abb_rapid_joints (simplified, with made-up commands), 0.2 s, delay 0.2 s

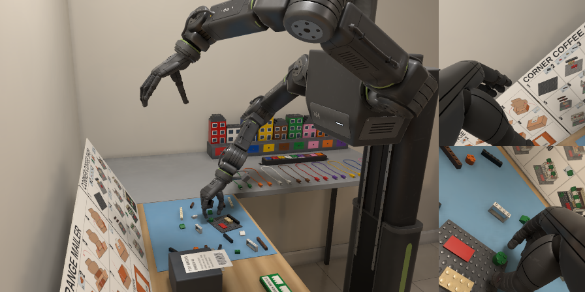R joints 16 58 -60 115 12 -46 57, 396 -210 833, -2 2 -100, 97 25 -2, 21, tips 12 16 104, 13 63 106, 6 37 61, -9 34 55, -18 33 49. L joints 124 12 -110 87 88 -69 76, 569 -22 1250, 0 0 -100, -100 0 0, 81, tips 13 10 103, 18 -89 104, 3 -90 105, -11 -90 102, -24 -88 86. Torso joints 834. Base. Camera 697 898 1412, -27 -92 -29, -96 27 1
T_ROB_R: MoveAbsJ [15.9,58.3,-60.5,115.1,12.0,-46.5,56.8], v10, fine, tool0;
T_ROB_R: g_MoveTo 21.0;
T_ROB_R: Set_thumb [12.4,16.1,104.4];
T_ROB_R: Set_index [12.6,62.7,105.7];
T_ROB_R: Set_middle [5.6,36.6,60.9];
T_ROB_R: Set_ring [-8.7,33.9,54.5];
T_ROB_R: Set_little [-18.3,32.9,48.8];
T_ROB_L: MoveAbsJ [123.7,12.1,-110.2,87.1,87.7,-69.0,76.0], v10, fine, tool0;
T_ROB_L: g_MoveTo 80.6;
T_ROB_L: Set_thumb [12.7,10.4,103.3];
T_ROB_L: Set_index [17.7,-89.1,104.2];
T_ROB_L: Set_middle [3.3,-89.6,105.2];
T_ROB_L: Set_ring [-10.5,-90.1,102.1];
T_ROB_L: Set_little [-23.7,-87.9,85.7];
Set_torso [834.3];
Set_base [0.0,0.0,0.0];

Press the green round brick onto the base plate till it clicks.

T_ROB_R: MoveAbsJ [14.0,62.9,-60.6,115.9,16.5,-38.5,56.5], v100, fine, tool0;
T_ROB_R: g_MoveTo 27.3;
T_ROB_R: Set_thumb [12.4,11.6,104.4];
T_ROB_R: Set_index [12.6,66.7,105.7];
T_ROB_R: Set_middle [5.6,36.5,61.9];
T_ROB_R: Set_ring [-8.7,33.9,55.3];
T_ROB_R: Set_little [-17.3,32.9,49.2];
T_ROB_L: MoveAbsJ [123.7,12.1,-110.2,87.0,87.6,-69.0,75.9], v10, fine, tool0;
Set_base [0.2,0.0,0.0];
